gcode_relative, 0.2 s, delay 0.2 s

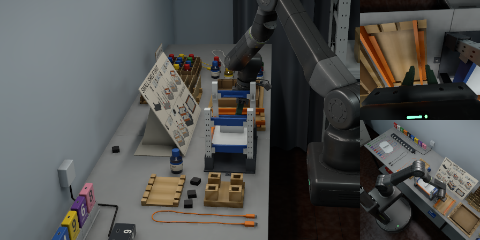R 419 -458 60, 21 1 -98, -6 100 0, 28. Base. Camera 283 1454 936, 17 -89 -42, -98 -17 -5

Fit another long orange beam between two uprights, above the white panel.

G91 G1 X0.3 Y0.0 Z-5.5 A0.0 B0.0 C0.3 S0.0
